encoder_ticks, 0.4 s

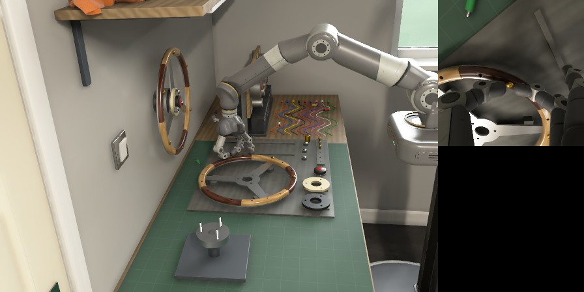R joints 1 58 -11 68 -5 63 96, 753 -87 50, 3 0 -100, -60 -80 -2, 12, tips 0 -20 158, 30 96 176, 0 15 161, -30 95 175. Torso joints 812. Base. Camera 473 1546 879, 18 -89 -43, -98 -17 -6
2063,2710,1925,2817,1989,2766,3137,12,0,-20,158,30,96,176,0,15,161,-30,95,175,812,0,0,2048

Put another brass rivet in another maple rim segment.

2062,2686,1921,2834,1986,2774,3134,15,0,-20,158,30,123,159,0,18,161,-30,123,159,812,0,0,2048
